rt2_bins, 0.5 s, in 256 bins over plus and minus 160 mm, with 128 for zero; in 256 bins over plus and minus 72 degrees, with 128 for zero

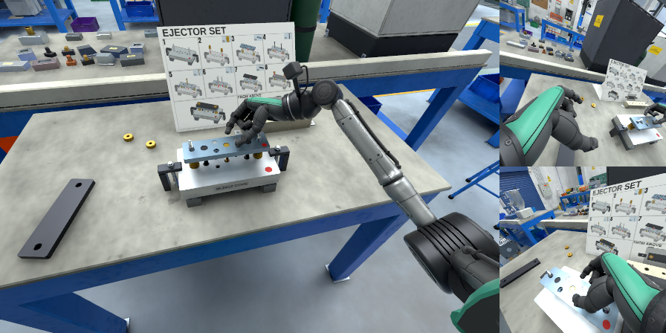R 560 -106 133, -20 73 -65, 97 26 0, 22, tips 14 19 124, 15 68 125, 7 44 74, -10 40 66, -21 39 59. L 518 327 231, 6 -84 -54, -100 -8 0, 54, tips 15 0 124, 15 -93 126, 6 -44 74, -10 -40 66, -22 -39 60. Base. Head -15 39. Camera 144 -22 479, 65 -20 -73, -26 -97 4

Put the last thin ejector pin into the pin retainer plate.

0 164 55 138 128 128 96 214 131 132 128 128 128 128 128 128 128 128 128 128 128 128 128 128 128 128 128 128 128 112 128 128 128 128 128 128 128 128 128 128 128 128 128 128 128 128 128 128 128 128
